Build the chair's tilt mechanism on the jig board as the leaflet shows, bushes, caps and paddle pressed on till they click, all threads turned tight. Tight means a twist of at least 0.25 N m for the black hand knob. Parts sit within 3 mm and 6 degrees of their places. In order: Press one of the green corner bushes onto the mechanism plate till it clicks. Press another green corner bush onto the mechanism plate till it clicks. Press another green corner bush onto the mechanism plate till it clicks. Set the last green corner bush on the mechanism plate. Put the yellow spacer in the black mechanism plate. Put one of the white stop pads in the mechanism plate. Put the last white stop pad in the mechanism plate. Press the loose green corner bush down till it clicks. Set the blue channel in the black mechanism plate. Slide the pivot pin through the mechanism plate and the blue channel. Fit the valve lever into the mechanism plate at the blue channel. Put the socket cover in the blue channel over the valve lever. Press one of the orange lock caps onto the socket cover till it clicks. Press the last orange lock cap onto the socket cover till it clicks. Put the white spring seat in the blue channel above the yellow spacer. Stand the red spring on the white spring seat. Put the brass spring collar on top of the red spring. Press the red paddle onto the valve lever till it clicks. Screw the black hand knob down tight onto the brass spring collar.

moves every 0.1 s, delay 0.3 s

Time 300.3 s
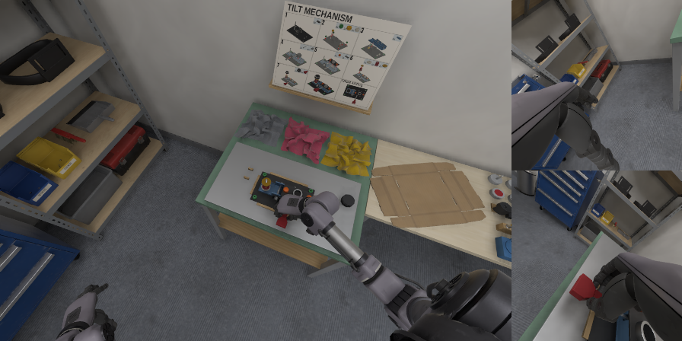C560 R528711320500600500408500539013t517534623i522564625m505560623r488543556l472541551e590649244 L388694245500600500558500419096t515512623i526395624m505394625r484394622l460398603e456651165 E464560

R498500496
R498501495499500500500t505534482i498478491m500487494r500500499
R498500494t505531485i498480492m500489495
R498500495t506535482i498478491m500487494
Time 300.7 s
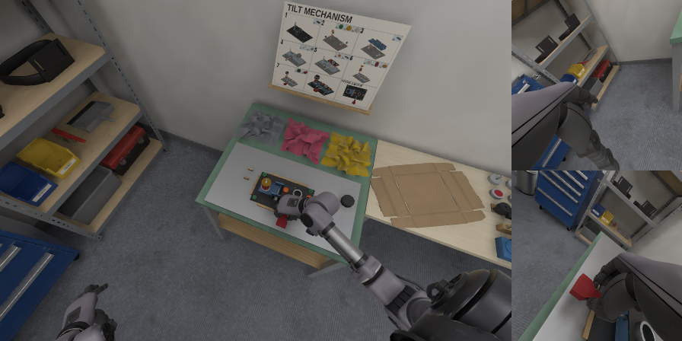C560 R528711320500600501408500539013t517534623i522564625m505560623r488543556l472541551e590649243 L388694245500600500558500419096t515512623i526395624m505394625r484394622l460398603e456651165 E464560

Rt507539478i498476489m500484492
Rt507541476i498474489m500483492
hold
Rr500500501
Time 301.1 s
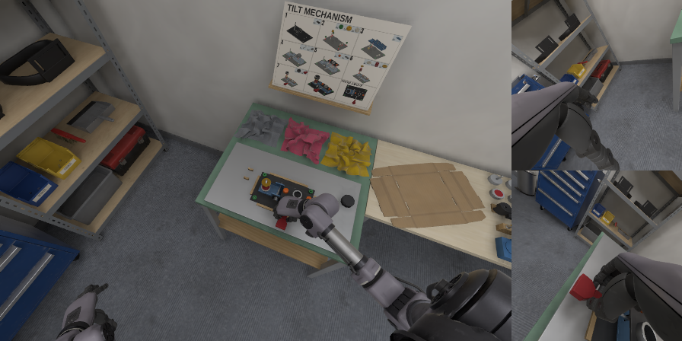C560 R528711319500600500408500539013t517534623i522564625m505560623r488543555l472541551e590650242 L388694245500600500558500419096t515512623i526395624m505394625r484394622l460398603e456651165 E464560

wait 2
R500500500
R501500502
hold
Rt506535482i498477490m500487494r500500499
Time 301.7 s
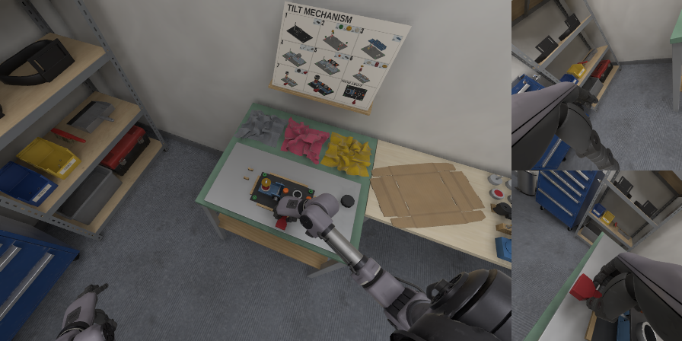C560 R528711319500600500408500539013t517534623i522564625m505560623r488543556l472541551e590650242 L388694245500600500558500419096t515512623i526395624m505394625r484394622l460398603e456651165 E464560

Rt505528487i498481492m500491496
hold
Rt504522491i499485495m500493497
Rt501508498i500495499m500497499
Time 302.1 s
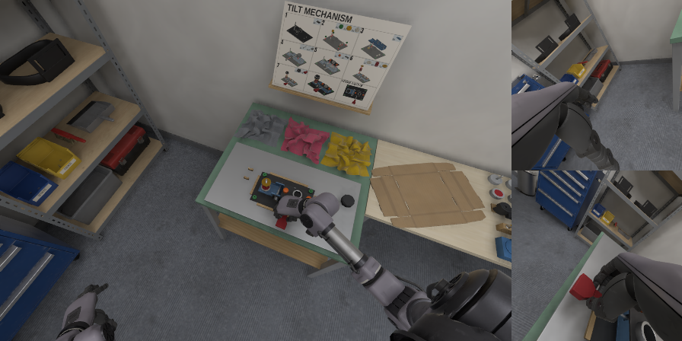C560 R528711319500600500408500539013t518534623i522564625m505560623r488543556l472541551e590649243 L388694245500600500558500419096t515512623i526395624m505394625r484394622l460398603e456651165 E464560

Rt499500500i500501500m500501500
Rt499500500
Rt500500499i500501500m500501500
Rt500500499i500501500m500501500
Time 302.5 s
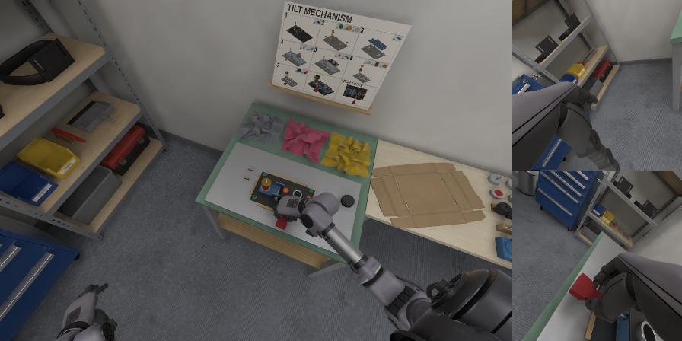C560 R528711319500600500408500539015t519532623i522565625m505561623r488543555l472541551e590649243 L388694245500600500558500419096t515512623i526395624m505394625r484394622l460398603e456651165 E464560

R500499500t500498499i500503500m500503500
R500496500
R500492500m500501500
R500489499t499497501m500501501r500498505l500498504
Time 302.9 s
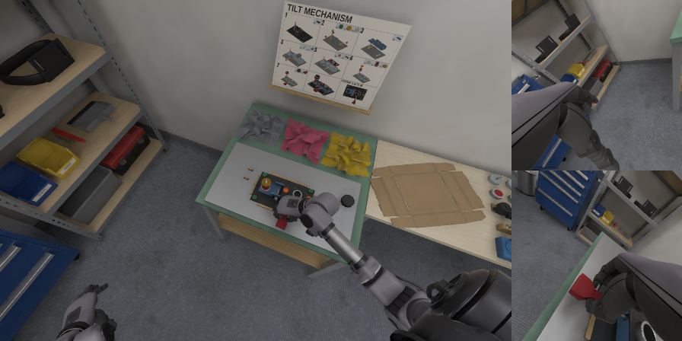C560 R528711319500600500408500539018t518531623i522567625m505563624r488543555l472541551e590649243 L388694245500600500558500419096t515512623i526395624m505394625r484394622l460398603e456651165 E464560

R500489499t498497501i500499500m500502501r500499505l500499504
R499492499t498497502i500498500m500502501r500499505l500499504
Rt498499501m500502501r500499506l500499504
Rl500499504
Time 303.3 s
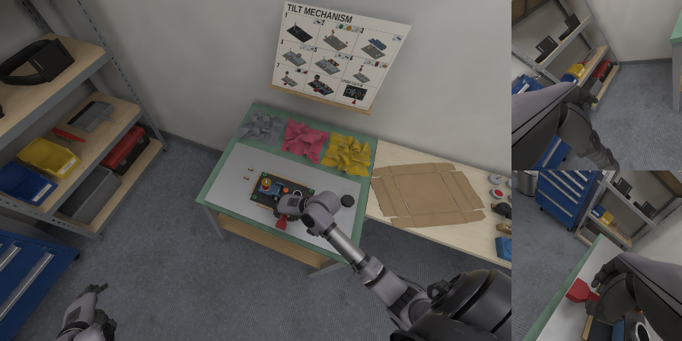C560 R528707319500600500408500539023t518528623i522569625m505565624r488542557l472540552e591649242 L388694245500600500558500419096t515512623i526395624m505394625r484394622l460398603e456651165 E464560

Rr500499505l500499504
R500500499t500501500m500499500
R497500493t500504500i500496500m500495500l500499501
R494500486
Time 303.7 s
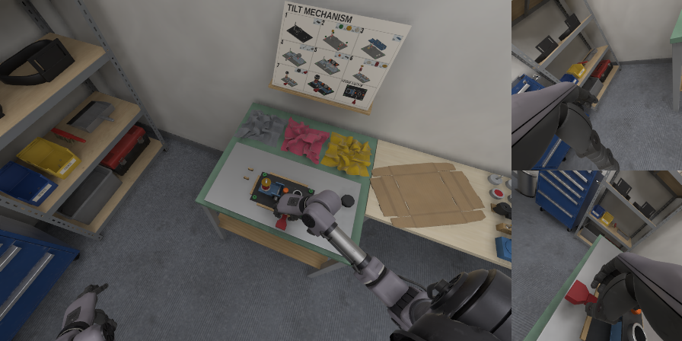C560 R528706319500600500408500539025t515526624i522567625m505567625r489541564l473538558e592649242 L388694245500600500558500419096t515512623i526395624m505394625r484394622l460398603e456651165 E464560

R493501482t500504500i500496500m500495500
R494501482t500503500i500496500m500495500
R494500482t500503500i500496500m500495500
R493500482t500503500i500496500m500495500
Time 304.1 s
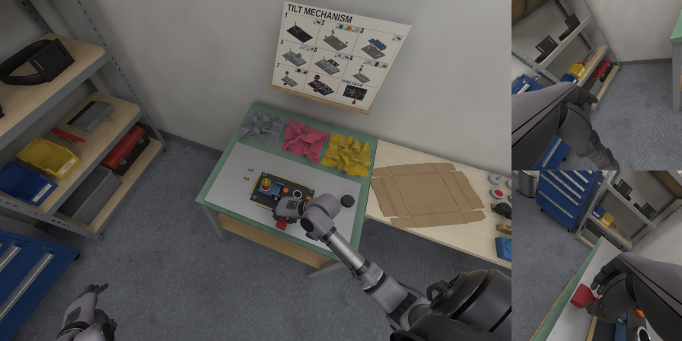C560 R526706315500600500408500539018t515530624i522564625m505563625r489540566l473538559e590649239 L388694245500600500558500419096t515512623i526395624m505394625r484394622l460398603e456651165 E464560

R494503483t500504500i500496500m500495500
R494506486i500496500m500495500
R497511492t500504500i500495500m500495500
R499514498t500504500i500495500m500496500
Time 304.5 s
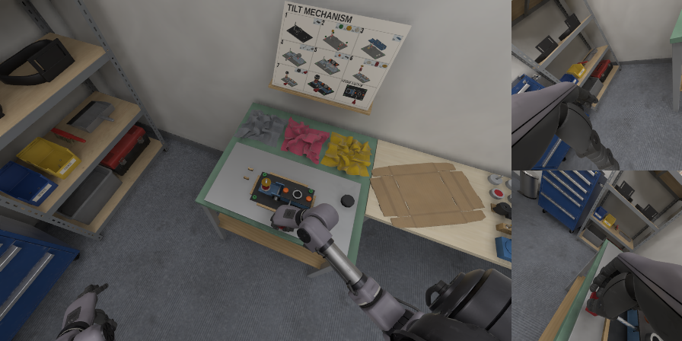C560 R523706307500600500408500539010t515533624i522559625m505557625r489540566l473537559e586650231 L388694245500600500558500419096t515512623i526395624m505394625r484394622l460398603e456651165 E464560

R501510500t500504500i500495500
Rt499504500i500496500
Rt499504500
Rt500502500i500499500m500499500
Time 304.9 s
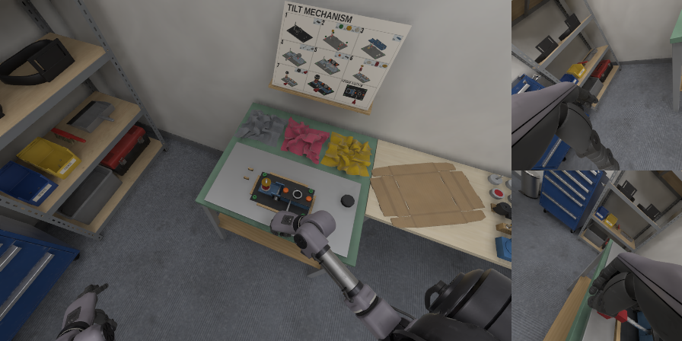C560 R522711304500600500408500539000t516538624i521554625m505551626r489540566l473537559e583650227 L388694245500600500558500419096t515512623i526395624m505394625r484394622l460398603e456651165 E464560

Rt502515494i499491496m500492496r500500499l500500499
Rt505535481i498480490m500483489r500500497l500500498
Rt507541473i498476487m500480486l500500497
Rt505533481i498481490m500486490r500500497
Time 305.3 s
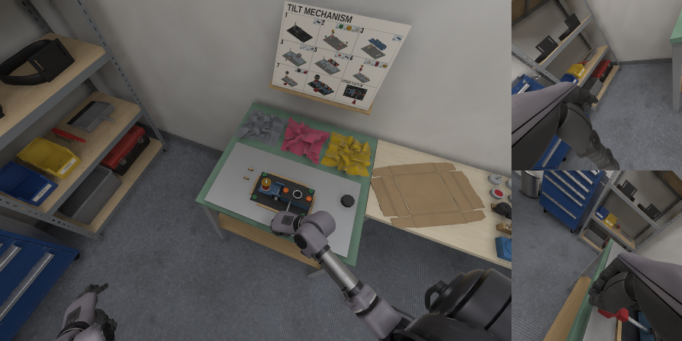C560 R522711304500600500408500539000t515540625i521552626m505550626r489540566l473537559e583650227 L388694245500600500558500419096t515512623i526395624m505394625r484394622l460398603e456651165 E464560

Rt504523487i499486493m500491494r500500497l500500498
Rt502514493i499490496m500495497r500500497l500500498
Rt501509495i499493497m500498498
Rt500499498i500502500m500507501r500500501
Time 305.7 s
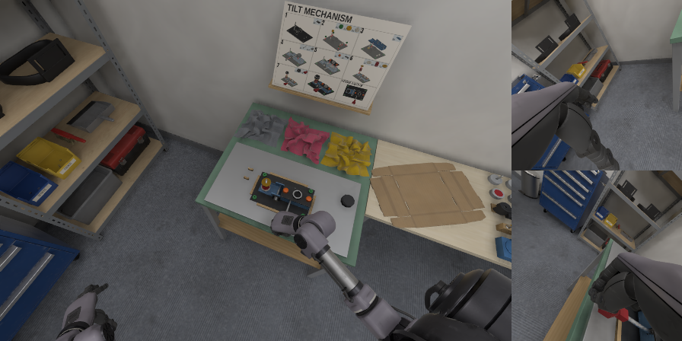C560 R522711304500600500408500539000t514546622i521551625m505547623r489540563l473537556e583650227 L388694245500600500558500419096t515512623i526395624m505394625r484394622l460398603e456651165 E464560

Rt500480501i502519502m500523503r500500504l500500503
Rt500467502i503531502m500529503r500500505l500500505
Rt500469502i503527500m500528501r500500504
hold
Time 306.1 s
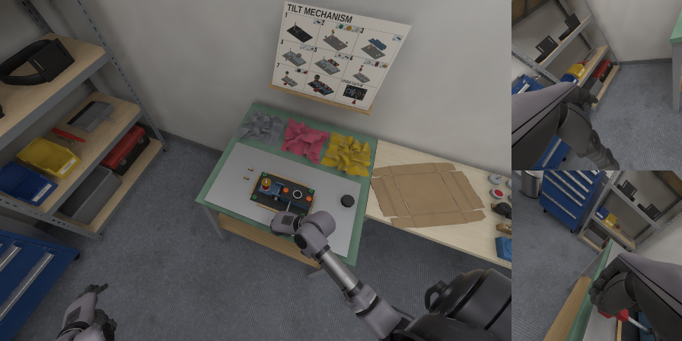C560 R522711304500600500408500539000t515543622i521553626m505551624r489540561l473537555e583650227 L388694245500600500558500419096t515512623i526395624m505394625r484394622l460398603e456651165 E464560

Rt500494500
Ri500501499m500502500
R500500501
R501500505500501498500i500499500m500499500
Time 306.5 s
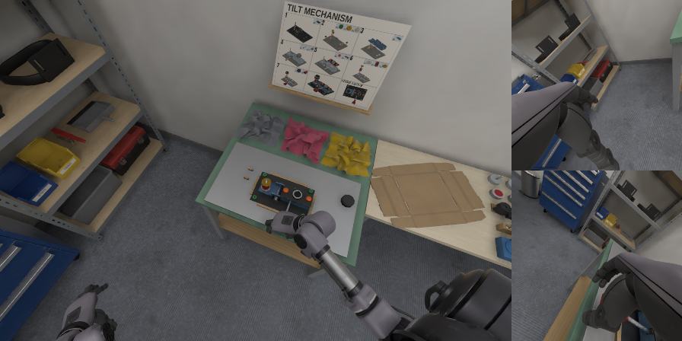C560 R522711304500600500408500539055t515512624i524582626m505582626r489540566l473537559e583650227 L388694245500600500558500419096t515512623i526395624m505394625r484394622l460398603e456651165 E464560

R502500509501501497500t500501500
R501500512501501496500i500499500
R502501512500501495500
R502501512500501495500
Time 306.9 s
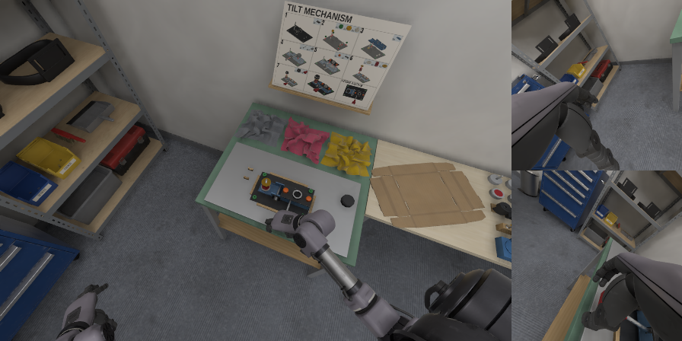C560 R523711305502600500408502540056t515511624i524582626m505582626r489540566l473537560e582650227 L388694245500600500558500419096t515512623i526395624m505394625r484394622l460398603e456651165 E464560

R502500511501501496500
R502500506
R501500502500501499500
R500500500
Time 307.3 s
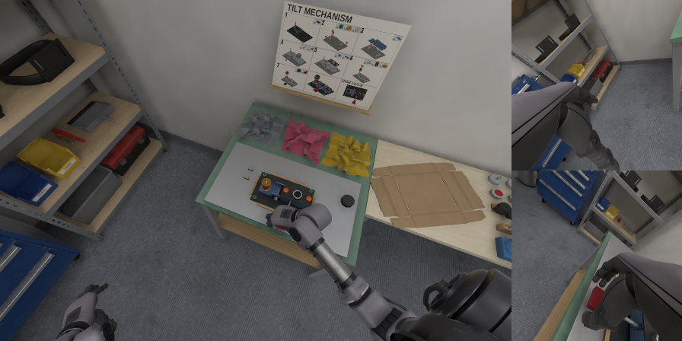C560 R524711311508600500409507541055t515512624i524581626m505582626r489540566l473537560e580652231 L388694245500600500558500419096t515512623i526395624m505394625r484394622l460398603e456651165 E464560

hold
Rt500502501i500498500m500498500
Rt500505501i500495500m500494500
hold
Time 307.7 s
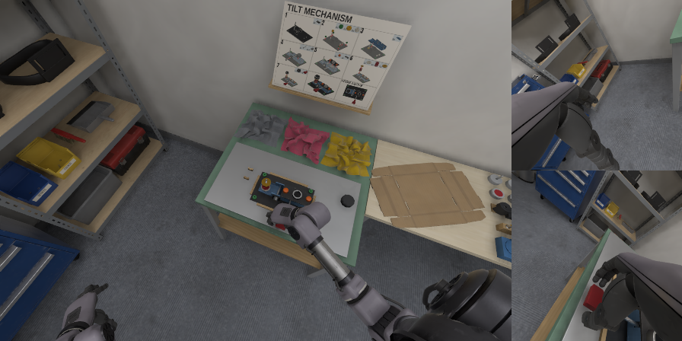C560 R524712312510600500410509542055t515512624i524581626m505582626r489540566l473537560e579652232 L388694245500600500558500419096t515512623i526395624m505394625r484394622l460398603e456651165 E464560

Rt500504500i500495500m500494500
Rt500504500i499495500m500494500
Rt500505500i499494500m500494500
Ri499494500m500494500
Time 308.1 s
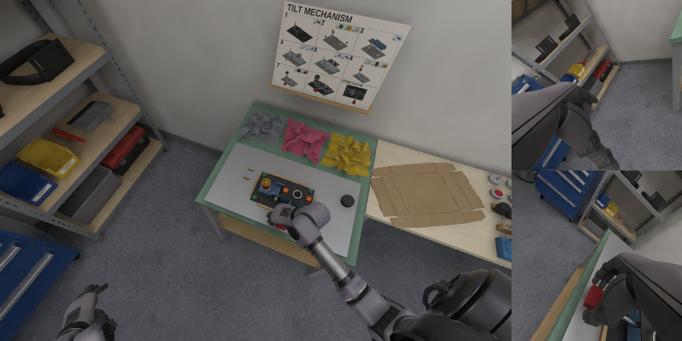C560 R524712312510600500410509542046t515516625i523577626m505576626r489540566l473537560e579652232 L388694245500600500558500419096t515512623i526395624m505394625r484394622l460398603e456651165 E464560

Rt500501500i499494500m500499500
Rt501508498i500496499m500496498
Rt502525493i499490497m500489495r500500498l500500498
Rt504540486i499483495m500482493r500500497
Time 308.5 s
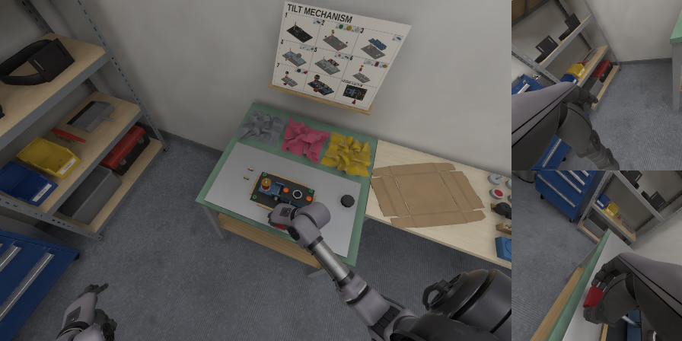C560 R524712312510600500410509542037t515519625i523571626m505571626r489540566l473537560e579652232 L388694245500600500558500419096t515512623i526395624m505394625r484394622l460398603e456651165 E464560

Rt504543483i498479493m500480492l500500497
R500500500500499501500m500479491r500500497
R502499500500497505500r500500497l500500498
R505498501499496509500t506541483i498479493l500500498
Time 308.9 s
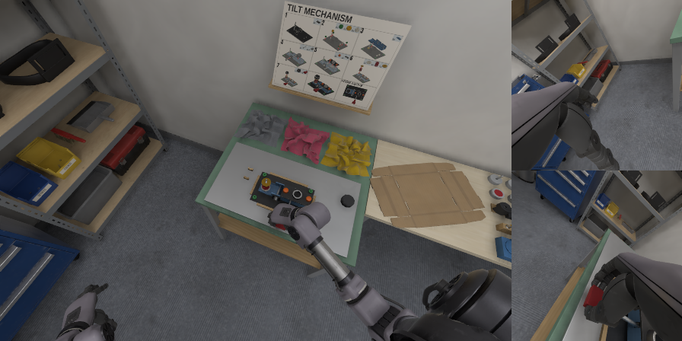C560 R524712312510600500410509542034t515521624i523570625m505570625r489540564l473538558e579652232 L388694245500600500558500419096t515512623i526395624m505394625r484394622l460398603e456651165 E464560

R505498502499498508500r500500497l500500498
R503499503
Rr500501497l500501498
hold
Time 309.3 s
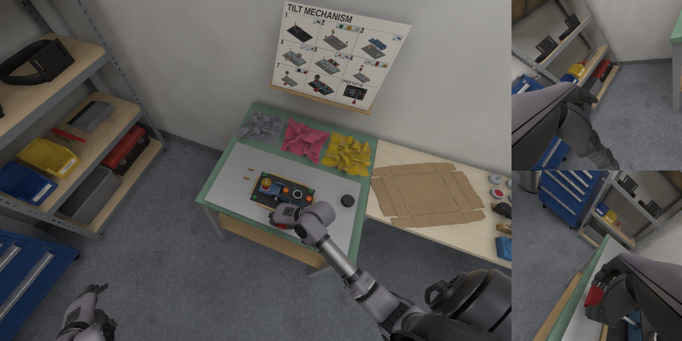C560 R525711312502600500408501538033t514522624i523570625m505571625r489540561l473538555e584651234 L388694245500600500558500419096t515512623i526395624m505394625r484394622l460398603e456651165 E464560

hold
Rr500501498l500501498
R500500500
hold
hold
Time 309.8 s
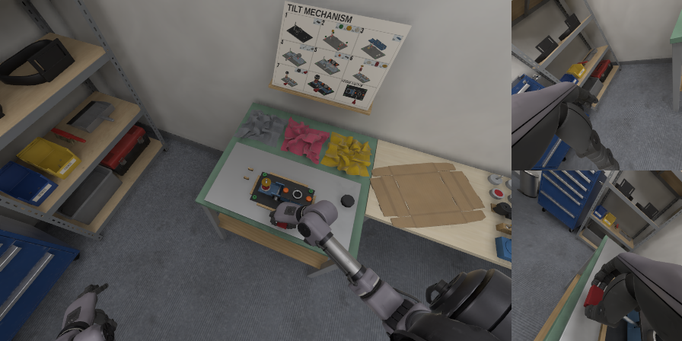C560 R525711312500600500408500539033t514522624i523570625m505570625r488542556l473539552e587650236 L388694245500600500558500419096t515512623i526395624m505394625r484394622l460398603e456651165 E464560

R501500502t509554470i498470488m500471486r500501500l500501499
R502500504t510557467i497468487m500469485
R502500505t510557466
R503500507
R504500508
R504499509
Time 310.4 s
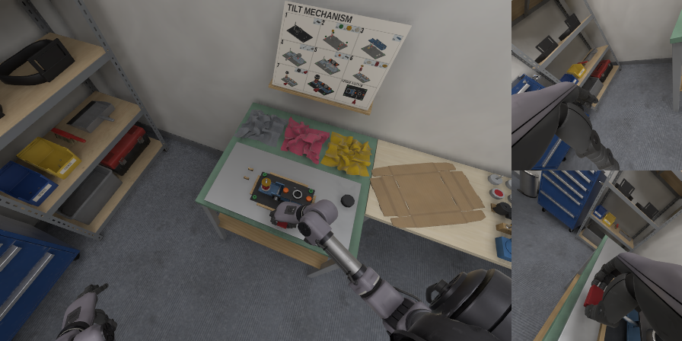C560 R526711313500600500408500539033t514522624i523570625m505570625r488543556l472540551e588650237 L388694245500600500558500419096t515512623i526395624m505394625r484394622l460398603e456651165 E464560

R505499512
R505499513
R505499513
R505499512502500499500
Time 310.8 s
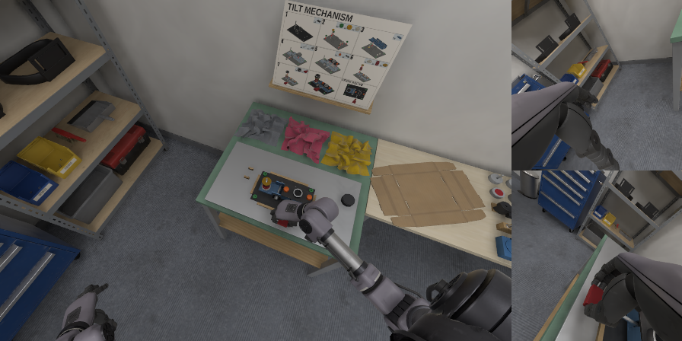C560 R526711314499600499408500538033t516523624i523570625m505570625r488543556l472540550e589650239 L388693244500600500558500419096t515512623i526395624m505394625r484394622l460398603e456651165 E464560

R505499512
hold
hold
hold
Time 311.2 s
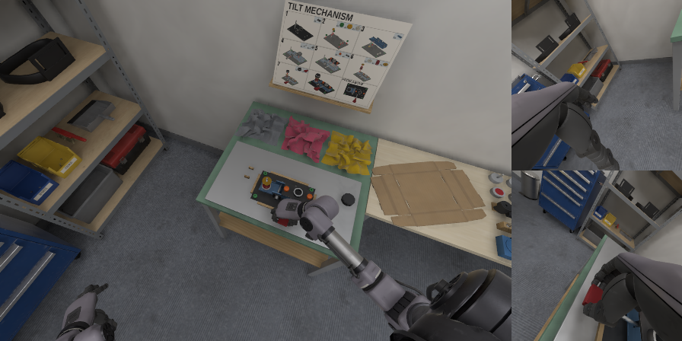C560 R526717317499600498407500537032t517523624i523570625m505570625r488543556l472540550e589656243 L387699245500600500559500419096t515512623i526395624m505394625r484394622l460398603e456657167 E464560

hold
R506499513
R506499514
R506499515
R507499516
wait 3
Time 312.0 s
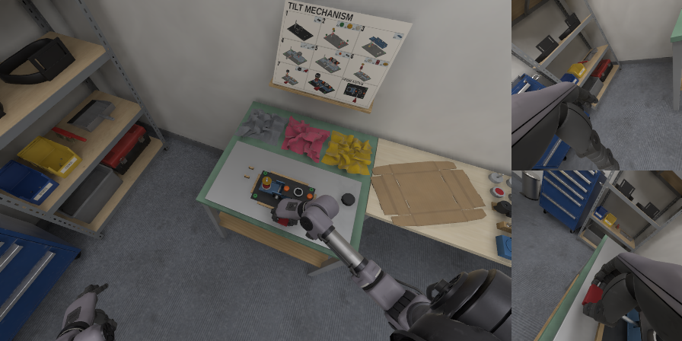C560 R526717317499600498407500537032t518523624i523571625m505570625r488543556l472540550e590655243 L387699245500600500559500419096t515512623i526395624m505394625r484394622l460398603e456657167 E464560

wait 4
R505499511t505555469i497469488m500471486
R503498506t505553471i498470489m500472487
R501498502t505552472i498471489m500473487
R500499499t505551473i498472489
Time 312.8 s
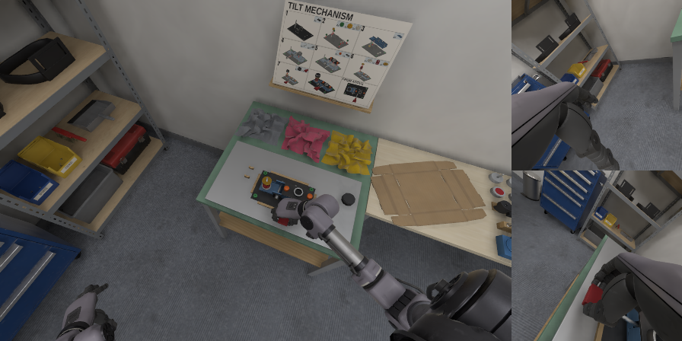C560 R526717317499600498407500536032t518523624i523571625m505570625r488543556l472540550e590655244 L387699245500600500559500419096t515512623i526395624m505394625r484394622l460398603e456657167 E464560

R499500498t505550474i498472490m500473488
R499500497t506549475i498473490m500474488
R498500495
R498500495
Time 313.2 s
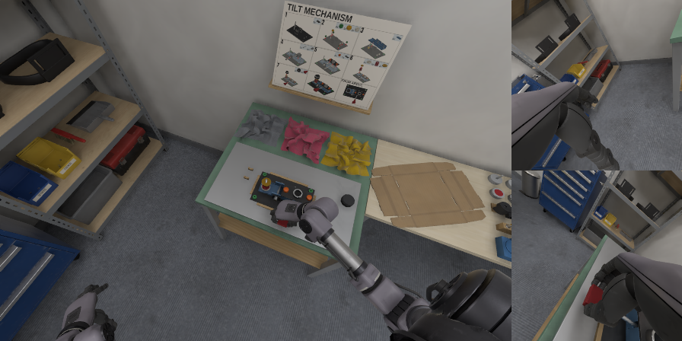C560 R526711314500600499407500538033t516523624i523571625m505570625r488543556l472540550e589650238 L388694245500600500558500419096t515512623i526395624m505394625r484394622l460398603e456651165 E464560

R498501496t507549476
hold
hold
hold
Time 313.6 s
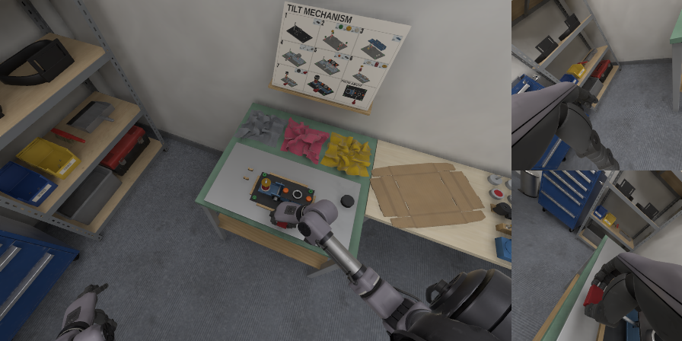C560 R525711313500600500408500538033t515523624i523571625m505571625r488543556l472540550e587650236 L388694245500600500558500419096t515512623i526395624m505394625r484394622l460398603e456651165 E464560

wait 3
R500500500t508548476i498474491
R501500502
R501500502
hold
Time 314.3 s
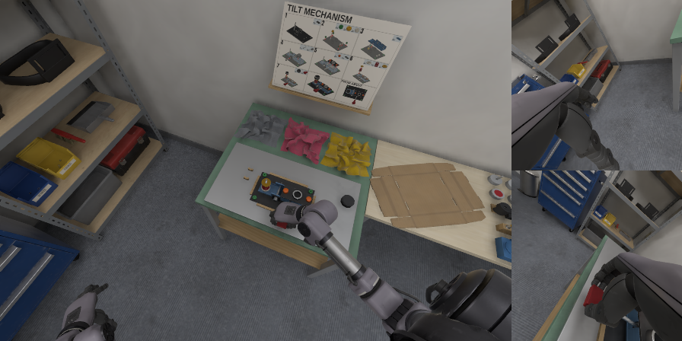C560 R525711313500600500408500538033t515522624i523570625m505571625r488543556l472540550e587650236 L388694245500600500558500419096t515512623i526395624m505394625r484394622l460398603e456651165 E464560

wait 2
Rt504527492i499486496m500486495
Rt499500500i500499500m500499500
Rt500499500i500501500m500501500
hold
Rt500501500i500501500m500501500
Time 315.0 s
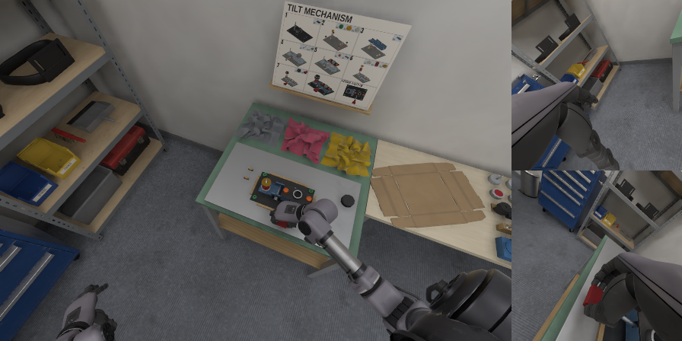C560 R526711314500600500408500538033t516522624i523571625m505571625r488543556l472540550e588650237 L388694245500600500558500419096t515512623i526395624m505394625r484394622l460398603e456651165 E464560

Rt500500499i500501500m500501500
Rt500497499i500505500m500505500
Rt500493500i501508500m500508500r500498505l500499504
Rt500492500i501510500m500509499r500497506l501498506
Rt499495501i501506500m500505500r500498507l501498506
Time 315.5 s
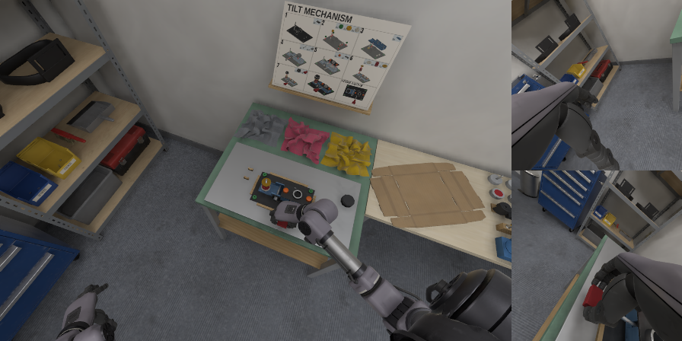C560 R526711314500600500408500538038t516519624i523573626m505573626r488543556l472540550e588650237 L388694245500600500558500419096t515512623i526395624m505394625r484394622l460398603e456651165 E464560

Rt499499500i500501500m500501500r500499505l500499505
Ri500498500m500499500r500500504
Rl500500502
Rt500501500
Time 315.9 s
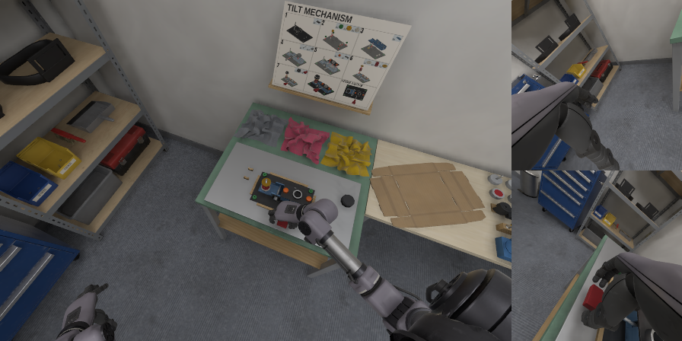C560 R526711314500600500408500538055t516512624i524582626m505582625r489540562l473538556e588650237 L388694245500600500558500419096t515512623i526395624m505394625r484394622l460398603e456651165 E464560

Rr500500501
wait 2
R507488501t500496500i500503500m500503500
R518478501t500493500i501507500m500507500
R535482503t500493500i501507500m500507500
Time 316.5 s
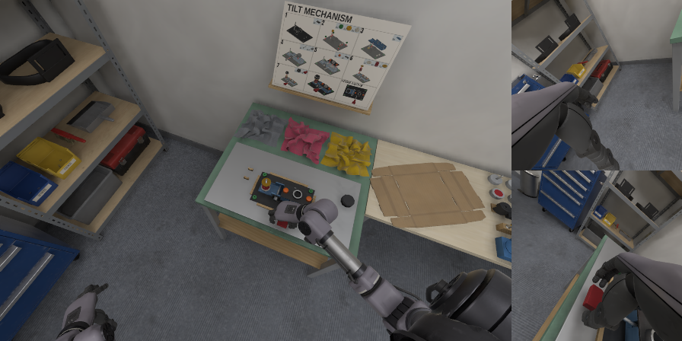C560 R526711314500600500408500538052t515513624i524581626m505581625r489540566l473538559e588650237 L388694245500600500558500419096t515512623i526395624m505394625r484394622l460398603e456651165 E464560

R547493504
R553499507500501500500
R554501509t500499500
R552502511
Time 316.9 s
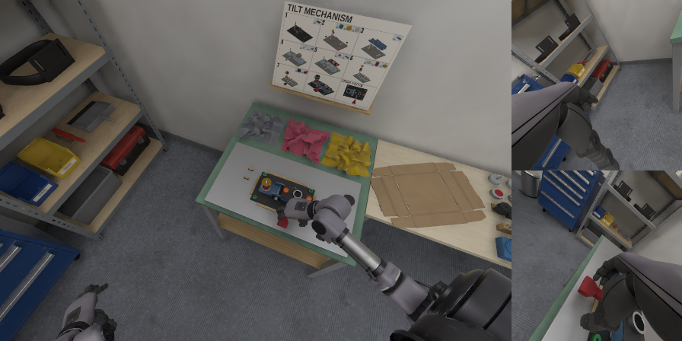C560 R536704314500600500408500538065t515507624i524587626m505587625r489540566l473538559e600645240 L388694245500600500558500419096t515512623i526395624m505394625r484394622l460398603e456651165 E464560

R552503514500501500500
R551503518
R550503521
R548503525
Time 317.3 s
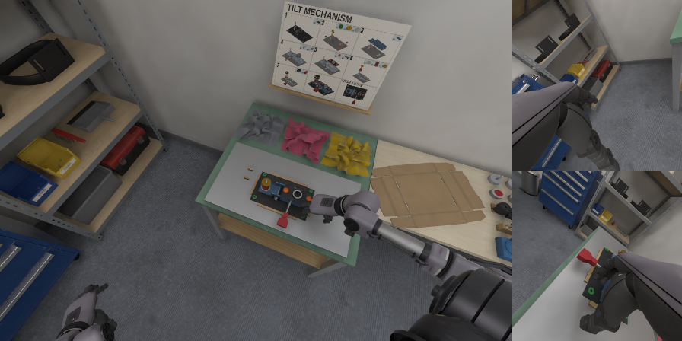C560 R559705318500600500408500539067t515505624i524588626m505588625r489540566l473538559e625626250 L388694245500600500558500419096t515512623i526395624m505394625r484394622l460398603e456651165 E464560

R546503527499501500500
R544503529
R541502529500501500500
R531503523
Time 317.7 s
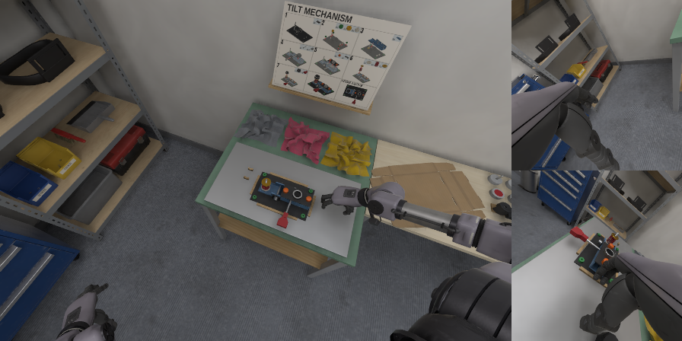C560 R580706328500600500408500540067t515505624i524588626m505588625r489540566l473538559e636607266 L388694245500600500558500419096t515512623i526395624m505394625r484394622l460398603e456651165 E464560

R522505517
R511504508
hold
hold
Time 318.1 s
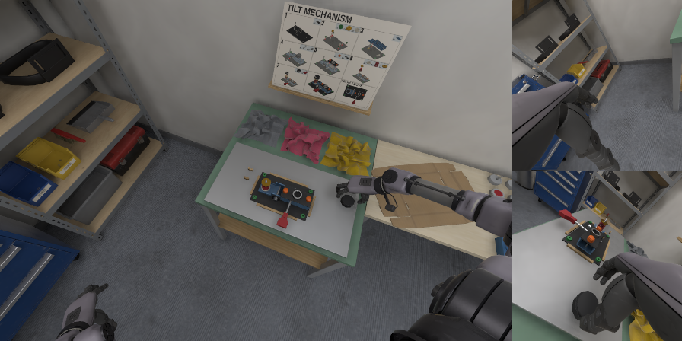C560 R596707340500600500409500541067t515505624i524588626m505588625r489540566l473538559e635602275 L388694245500600500558500419096t515512623i526395624m505394625r484394622l460398603e456651165 E464560

hold
hold
hold
hold
R498509497
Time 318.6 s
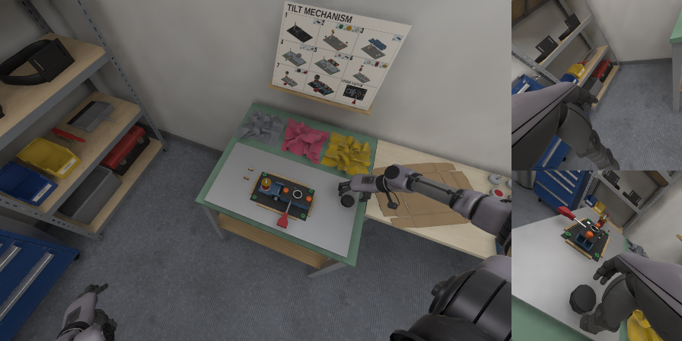C560 R598708341500600500409500541067t515505624i524588626m505588625r489540566l473538559e633604276 L388694245500600500558500419096t515512623i526395624m505394625r484394622l460398603e456651165 E464560

R496516494
R496517495
R498514498
hold
R500502500
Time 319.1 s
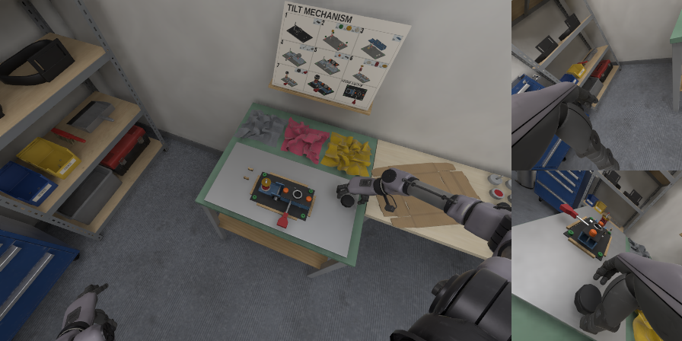C560 R597712339500600500409500541067t515505624i524588626m505588625r489540566l473538559e632609274 L388694245500600500558500419096t515512623i526395624m505394625r484394622l460398603e456651165 E464560

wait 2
Rt500502500i500499500m500498500
Rt500506500i500496500m500495500
hold
Rt500505500i500496500m500495500
Rt500505500i500496500m500495500
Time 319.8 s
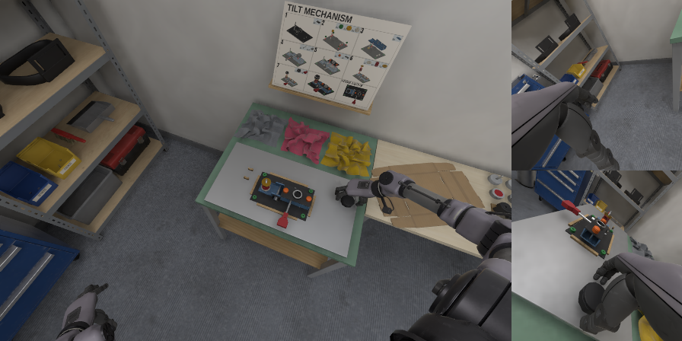C560 R597715339500600500409500541067t515506624i524588626m505588625r489540566l473538559e630613272 L388694245500600500558500419096t515512623i526395624m505394625r484394622l460398603e456651165 E464560

Ri500496500m500495500
Rt500504500i500495500m500495500
Rt500504500i500495500m500495500
Rt500504500i500495500m500495500
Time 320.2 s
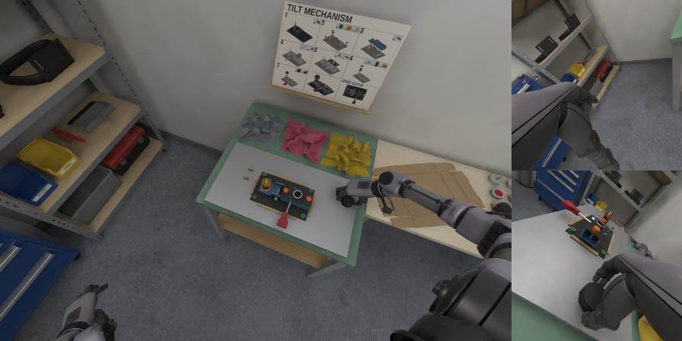C560 R597715339500600500409500541055t515512624i524583626m505582625r489540566l473538559e630613272 L388694245500600500558500419096t515512623i526395624m505394625r484394622l460398603e456651165 E464560

Rt500499500i499495500m500500499
Rt500504499i500498499m500498499
Rt501515498i500494499m500493498r500500498l500500499
Rt502526495i499490498m500489497r500500497l500500497
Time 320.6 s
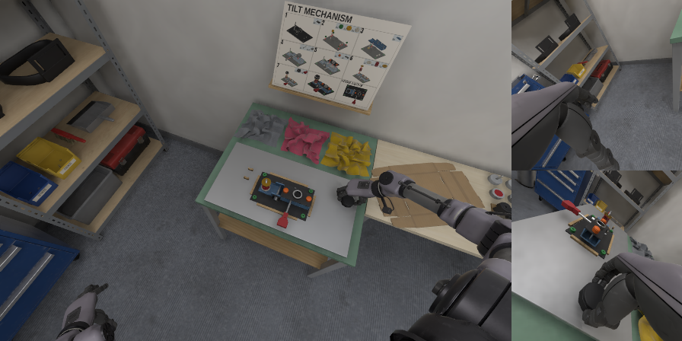C560 R597715339500600500409500541047t515515624i523577626m505576626r489540566l473538559e630613272 L388694245500600500558500419096t515512623i526395624m505394625r484394622l460398603e456651165 E464560

Rt502527495i499488498m500488497
R500497500i499487498m500486497r500500497
R500483500t502526494r500500497l500500498
R497469501500499500500i499486498m500486496l500500498
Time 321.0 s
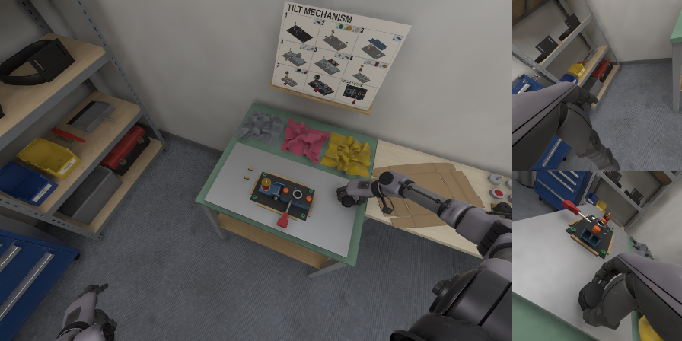C560 R597715339500600500409500541044t515517624i523577625m505576625r489540564l473538557e630613272 L388694245500600500558500419096t515512623i526395624m505394625r484394622l460398603e456651165 E464560

R482467504500492500500r500500497l500500498
R464475507500485500500l500501498
R451483508500480500500r500501497l500501498
R447489510500477500500
